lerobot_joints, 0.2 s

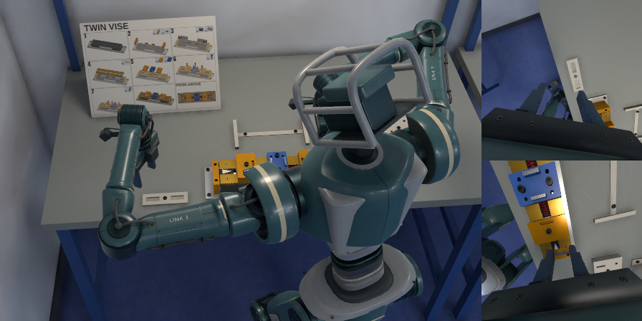R joints 108 33 -101 130 -78 81 24, 307 -87 139, 0 -1 -100, 94 -34 0, 29. L joints 106 85 -93 113 -84 101 -111, 363 414 176, 1 0 -100, 66 -75 1, 61. Torso joints 399. Base. Camera -687 597 1409, 60 -26 -75, -41 -91 -1
{"right_j1.pos": 108.1, "right_j2.pos": 33.0, "right_j3.pos": -100.7, "right_j4.pos": 129.5, "right_j5.pos": -78.5, "right_j6.pos": 80.8, "right_j7.pos": 23.9, "right_grip.pos": 27, "left_j1.pos": 105.9, "left_j2.pos": 85.4, "left_j3.pos": -93.5, "left_j4.pos": 113.1, "left_j5.pos": -83.9, "left_j6.pos": 100.5, "left_j7.pos": -110.7, "left_grip.pos": 55, "t1.pos": 399.3, "forward.pos": 0.0, "left.pos": 0.0, "turn_left.pos": 0.0}

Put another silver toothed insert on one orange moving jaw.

{"right_j1.pos": 106.4, "right_j2.pos": 23.4, "right_j3.pos": -100.8, "right_j4.pos": 125.3, "right_j5.pos": -79.9, "right_j6.pos": 78.3, "right_j7.pos": 29.3, "right_grip.pos": 18, "left_j1.pos": 106.0, "left_j2.pos": 85.4, "left_j3.pos": -93.4, "left_j4.pos": 113.1, "left_j5.pos": -83.8, "left_j6.pos": 100.6, "left_j7.pos": -110.6, "left_grip.pos": 55, "t1.pos": 398.6, "forward.pos": 0.0, "left.pos": 0.0, "turn_left.pos": 0.0}
